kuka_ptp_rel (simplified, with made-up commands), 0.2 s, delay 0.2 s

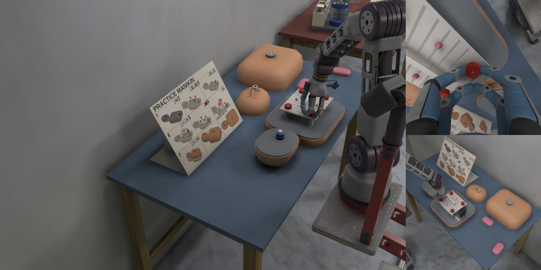R joints 44 6 130 16 44 169, 618 -227 118, 14 13 -98, -72 69 -1, 23, tips 19 -20 147, 18 19 147, -18 5 142, -18 -6 142. Torso joints 311. Base. Camera 129 1196 1108, 47 -65 -60, -83 -55 -5

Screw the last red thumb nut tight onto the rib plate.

PTP_REL {A1 -0.49, A2 1.41, A3 -2.00, A4 -2.51, A5 4.37, A6 -19.91}
GRIP(25.8)
SET_thumb({thumb_x 0.2, thumb_y -1.4, thumb_z -0.5})
SET_index({index_x 0.0, index_y 1.3, index_z -0.4})
